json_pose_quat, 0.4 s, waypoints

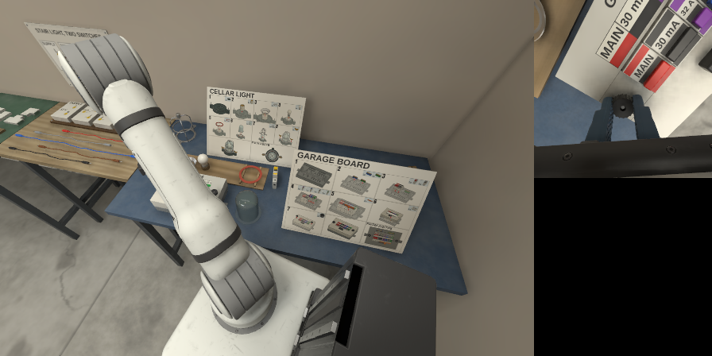R 541 -209 85, 0 0 -100, -79 62 0, 22. Base. Head -64 51. Camera -43 82 760, 27 -56 -78, -90 -44 0
{"arm": {"position": [0.541, -0.209, 0.085], "rotation": [0.002, -0.439, 0.899, 0.000], "gripper": 0.022}, "base": [0.000, 0.000, 0.000], "head": [-1.117, 0.898]}

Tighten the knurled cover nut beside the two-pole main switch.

{"arm": {"rotation": [0.002, -0.377, 0.926, 0.000], "gripper": 0.012}, "head": [-1.116, 0.898]}
